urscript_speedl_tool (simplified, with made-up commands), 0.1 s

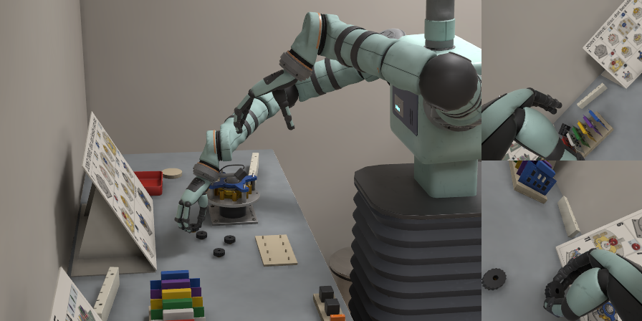R -111 796 1751, 0 100 0, -72 0 -70, 21, tips 13 22 104, 18 55 105, 4 55 105. L 48 455 1462, 0 100 0, 99 0 11, 81, tips 13 10 103, 18 -89 104, 3 -90 105. Base. Camera 859, 0 34 94, 100 0 0

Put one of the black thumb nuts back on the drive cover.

right: speedl(in_tool([-0.013, -0.140, -0.080, 0.05, -0.01, -1.53]), a=5)
right: rq_move(236)
right: set_thumb([0.000, 0.000, 0.000])
right: set_index([0.000, 0.000, 0.000])
right: set_middle([0.000, 0.000, 0.000])
left: speedl(in_tool([0.005, 0.001, -0.002, 0.00, 0.00, 0.00]), a=5)
left: rq_move(0)
left: set_thumb([0.000, 0.000, 0.000])
left: set_index([0.000, 0.000, 0.000])
left: set_middle([0.000, 0.000, 0.000])
set_base([0.000, 0.000, 0.00])
